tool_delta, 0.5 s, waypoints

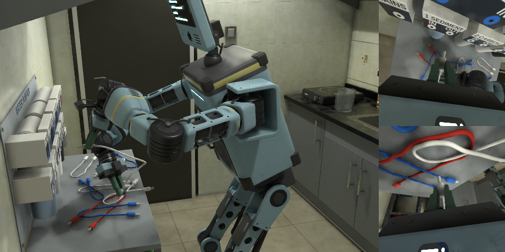R -268 694 1316, 40 79 -46, 61 14 78, 12. L -350 466 1232, -47 88 4, -25 -17 95, 14. Base. Camera 1532, 0 31 95, 100 1 0

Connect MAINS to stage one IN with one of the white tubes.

R450446460494553450488 L517390550483500492486 B500500500
